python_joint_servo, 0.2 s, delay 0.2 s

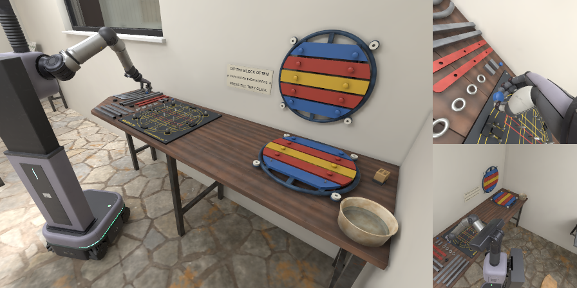R joints 131 37 7 97 68 31 -77, 551 -336 127, 0 0 -100, 83 -56 0, 15, tips 12 25 104, 20 53 106, 5 52 105, -9 35 48. Torso joints 834. Base. Camera -873 -1096 594, 85 14 -51, 17 -99 0
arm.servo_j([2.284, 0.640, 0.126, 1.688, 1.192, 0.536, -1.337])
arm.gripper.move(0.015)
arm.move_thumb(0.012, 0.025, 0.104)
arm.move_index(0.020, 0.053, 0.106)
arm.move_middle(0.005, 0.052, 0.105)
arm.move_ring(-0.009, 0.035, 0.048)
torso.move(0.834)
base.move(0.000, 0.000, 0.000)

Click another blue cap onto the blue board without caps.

arm.servo_j([2.285, 0.643, 0.124, 1.686, 1.194, 0.532, -1.341])
arm.gripper.move(0.000)
arm.move_thumb(0.013, 0.032, 0.102)
arm.move_index(0.019, 0.048, 0.104)
arm.move_middle(0.005, 0.048, 0.104)
arm.move_ring(-0.009, 0.036, 0.047)
base.move(-0.003, -0.005, 0.000)
